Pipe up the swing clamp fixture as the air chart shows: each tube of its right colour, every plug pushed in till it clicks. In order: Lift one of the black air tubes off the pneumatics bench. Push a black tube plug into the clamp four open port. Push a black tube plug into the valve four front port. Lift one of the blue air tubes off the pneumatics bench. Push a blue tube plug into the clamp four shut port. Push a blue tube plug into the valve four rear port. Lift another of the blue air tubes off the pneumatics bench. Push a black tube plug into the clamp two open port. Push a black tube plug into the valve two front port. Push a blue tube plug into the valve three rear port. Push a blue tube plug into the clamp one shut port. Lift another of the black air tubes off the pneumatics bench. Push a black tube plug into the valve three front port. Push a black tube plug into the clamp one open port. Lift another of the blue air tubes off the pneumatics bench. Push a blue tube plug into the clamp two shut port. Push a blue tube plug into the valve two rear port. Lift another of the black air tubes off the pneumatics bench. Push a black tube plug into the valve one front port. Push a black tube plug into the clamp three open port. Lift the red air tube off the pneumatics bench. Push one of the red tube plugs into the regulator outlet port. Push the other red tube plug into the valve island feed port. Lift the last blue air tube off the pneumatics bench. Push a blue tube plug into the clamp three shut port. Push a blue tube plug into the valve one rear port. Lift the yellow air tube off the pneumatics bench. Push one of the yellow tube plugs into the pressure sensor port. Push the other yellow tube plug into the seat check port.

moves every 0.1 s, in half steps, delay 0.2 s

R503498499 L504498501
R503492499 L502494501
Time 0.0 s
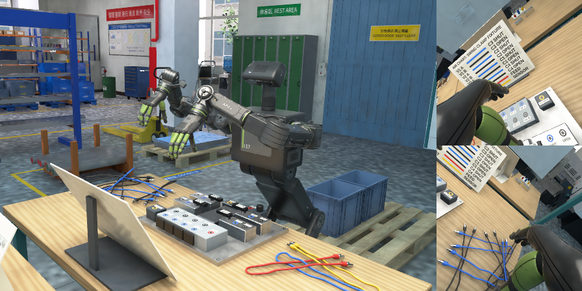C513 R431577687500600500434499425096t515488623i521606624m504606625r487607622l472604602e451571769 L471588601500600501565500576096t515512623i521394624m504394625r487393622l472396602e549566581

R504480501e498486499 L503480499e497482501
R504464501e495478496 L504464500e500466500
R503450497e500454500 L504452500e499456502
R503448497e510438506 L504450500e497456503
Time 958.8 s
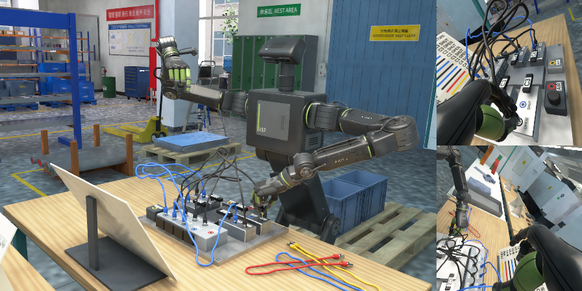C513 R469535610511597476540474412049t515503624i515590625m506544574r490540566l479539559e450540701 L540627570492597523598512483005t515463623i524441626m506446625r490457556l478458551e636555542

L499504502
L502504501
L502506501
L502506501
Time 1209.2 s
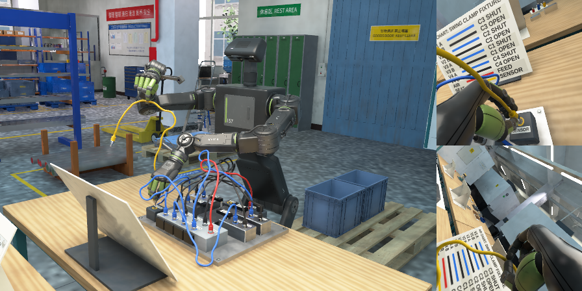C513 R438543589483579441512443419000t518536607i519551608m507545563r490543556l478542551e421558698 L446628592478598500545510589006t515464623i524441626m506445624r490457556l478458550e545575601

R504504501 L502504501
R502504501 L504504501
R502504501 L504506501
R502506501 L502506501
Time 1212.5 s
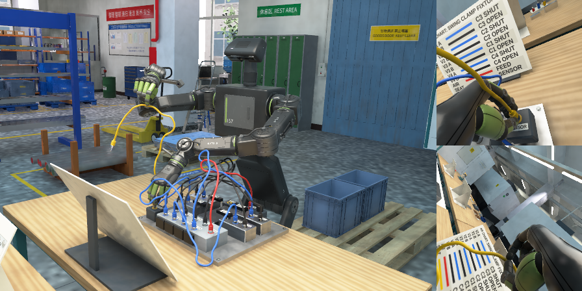C513 R438546589482579441512443419000t518536607i519551608m507545563r490543556l478542551e421560699 L446631592479598499545511589008t515464623i525440626m506443624r490459560l478460554e544577602

L504498500t500503500m500498500r500500502l500501504
Lr500500502l501500504
L502498501r500500502l501500505
L499490502500500496500i500501500
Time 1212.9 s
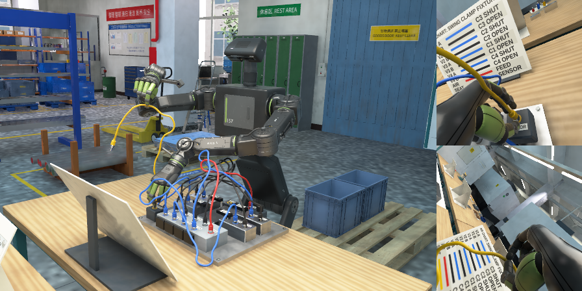C513 R438546589482579441512443419000t518536607i519551608m507545563r490543556l478542551e421560699 L447631592478598499545511589021t515471624i524435626m506435625r490459564l479461559e544577602

L497482501500498489500r500501501
L496478500501498487500r500501501
L495478502500498489500l500500501
Ll500500499
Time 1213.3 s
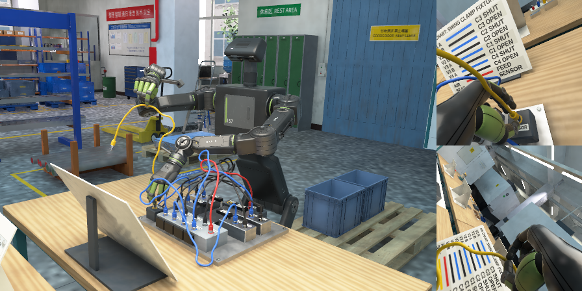C513 R438546589482579441512443419000t518536607i519551608m507545563r490543556l478542551e421560699 L446629592484599498545509589020t515471624i524436626m506435625r490459566l479461562e541574603

L503494503
L504496501l500500498
Lt500496500i500506500m500505500l500500498
hold
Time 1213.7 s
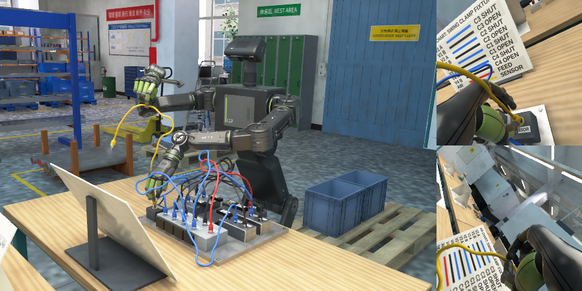C513 R438546589482579441512443419000t518536607i519551608m507545563r490543556l478542551e421560699 L446627593487599498545507589020t515471624i524436626m506435625r490460566l479461561e540573603

Lt500496500i500506500m500505500
Lt500496500i500504499m500505499
Lm500504500
Lt499496500i500501500
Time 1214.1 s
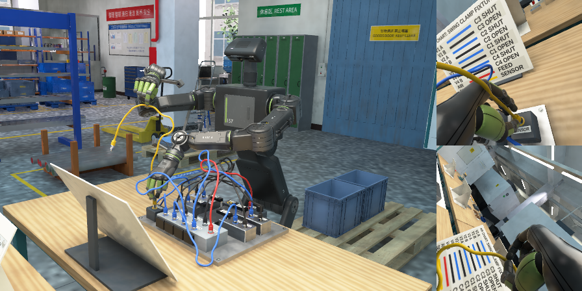C513 R438546589482579441512443419000t518536607i519551608m507545563r490543556l478542551e421560699 L446627593487599498545507589010t516467624i524443626m506441625r490460566l479461560e540573603

Li500502500m500501500
Lt500493498i499505499m500504498r500500498l500499498
L501500503t500499500i500499500m500501500r499500500l500499500
L501502503i500498500m500499500l500500501
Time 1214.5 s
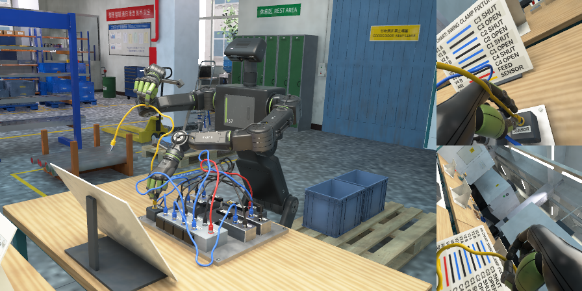C513 R438546589482579441512443419000t518536607i519551608m507545563r490543556l478542551e421560699 L446627593487599498545507589003t515462624i524445625m506444625r490460566l479461560e540573603

L504506501m500498501r500500501l500501501
L504508501
L502508501e495498502
L504512501501500498500
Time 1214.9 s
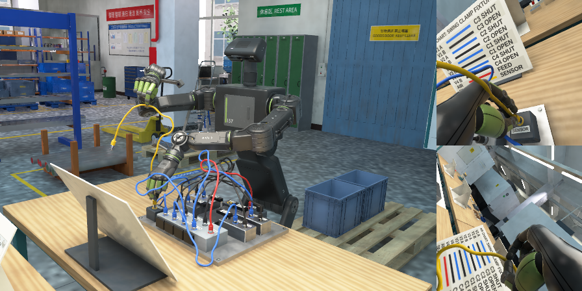C513 R438546589482579441512443419000t518536607i519551608m507545563r490543556l478542551e421560699 L446628593487599498545508589003t515462624i524444625m506445625r490460566l478461560e540574603

L504514501
L504518501
L505520504t501500501m500498502
L505522504
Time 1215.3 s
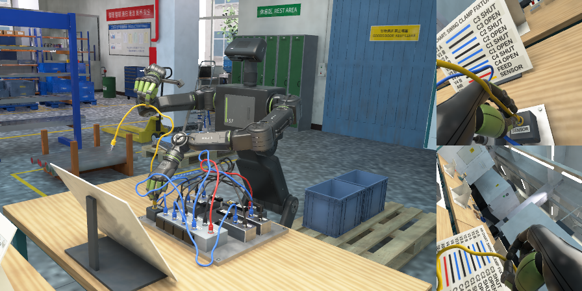C513 R438546589482579441513443419000t518536607i519551608m507545563r490543556l478542551e421560699 L445628593487599498545508589002t515462624i524444625m506446624r490460566l478461560e539573603

L505524504m501497503
L505526504
L505522504m501496503
Lt499500499m500495504
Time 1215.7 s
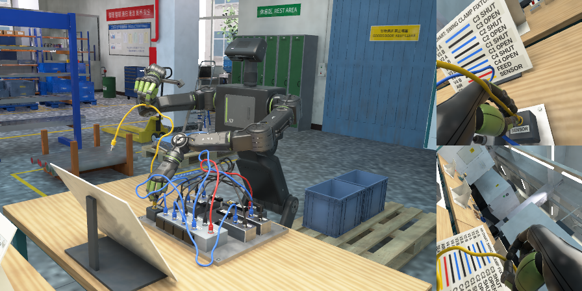C513 R438546589482579441513443419000t518536607i519551608m507545563r490543556l478542551e421560699 L446630592487599498545508589002t516462625i524444625m506447623r490460566l478461560e539574604

Lm500494504
Ll501499500
Lm501493505
Lm501492505
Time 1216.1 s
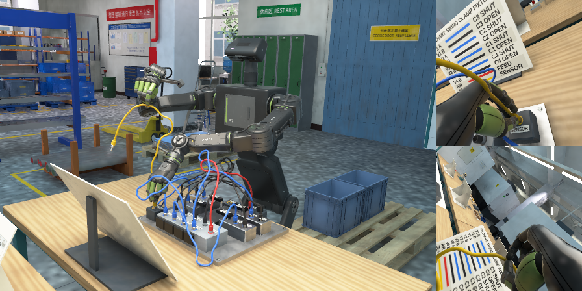C513 R438546589482579441513443419000t518536607i519551608m507545563r490543556l478542551e421560699 L446630592487599497545508589002t515463625i524444625m506447623r490460566l478461560e539574603

Lm501492506
Lt499499500m501491506
Lm501490506
L502514505
L502508505t499498499m501489506
L502504505m501489506l500501500
L502500505t500504500i500495500m501483506
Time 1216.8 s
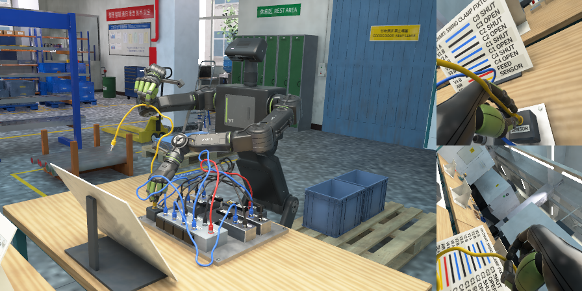C513 R438546589482579441513443419000t518536607i519551608m507545563r490543556l478542551e421560699 L446629592487599498545508589002t515462624i524444625m506447624r490460566l479460560e539574603

L500500504t500511500i500490500m500476504
Lm500477502
Lm499499497
Lm500509496
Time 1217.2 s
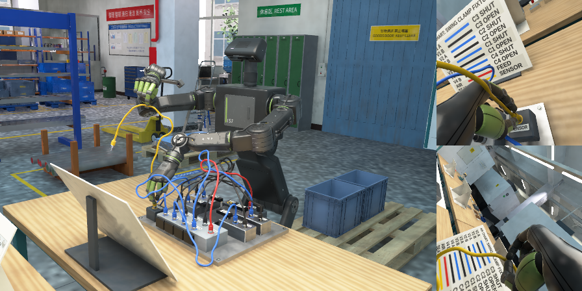C513 R438546589482579441512443419000t518536607i519551608m507545563r490543556l478542551e421560699 L446630593488599499545507589021t515468624i524437625m507427629r490460566l479461560e539574603

Lm500510497
L504494500t500506501i500495501m500500499
L505476498t500507501i500494500m500496500
L507452498
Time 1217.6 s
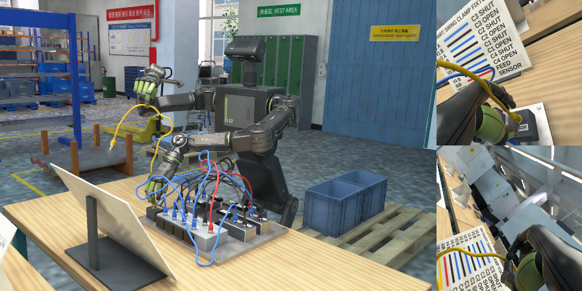C513 R438546589482579441512443419000t518536607i519551608m507545563r490543556l478542551e421560699 L446629593488599499545507589024t515472624i524434625m506433625r490460566l479461560e539574603

R502498505500498500500 L512430496
R503498508500494500500 L517418494e515456484
R504498512500490500500 L521412491e519454484
R503500514500488500500 L523416492500504500500e518458486
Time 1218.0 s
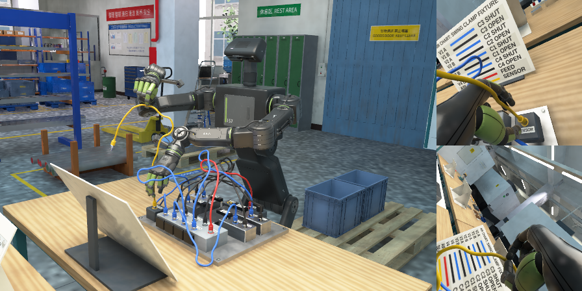C513 R438546590483579441513443419000t518536607i519551608m507545563r490543556l478542551e421560699 L448618592487599498545507589035t514478625i524428625m506428625r490460566l479461560e542567600

R502500518500486500500 L521434491504516501500e530470484
R503502520500482500500 L516456493505528504500e539482483
R504502523500478500500 L511468494505534504500
R505502526501474498500 L511468494506536502500
